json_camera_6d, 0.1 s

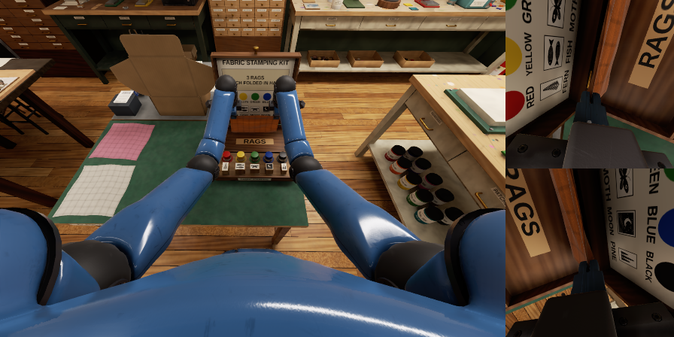R 117 -259 833, 0 17 99, 0 -99 17, 3. L -95 -260 832, 0 17 98, 0 98 -17, 3. Base. Head 0 58. Camera 1498, 0 -53 -85
{"right": {"position": [0.117, -0.259, 0.833], "rotation": [-1.000, -0.002, 0.005, 0.003, -0.985, 0.172], "gripper": 0.003}, "left": {"position": [-0.095, -0.260, 0.832], "rotation": [1.000, -0.001, -0.002, 0.001, 0.985, -0.173], "gripper": 0.003}, "base": [0.000, 0.000, 0.000], "head": [0.001, 1.012]}

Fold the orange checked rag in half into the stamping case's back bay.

{"right": {"position": [0.117, -0.241, 0.835], "rotation": [-1.000, -0.002, 0.005, 0.003, -0.985, 0.171], "gripper": 0.005}, "left": {"position": [-0.095, -0.243, 0.834], "rotation": [1.000, -0.001, -0.001, 0.001, 0.985, -0.173], "gripper": 0.005}, "base": [0.000, 0.000, 0.000], "head": [0.004, 1.012]}
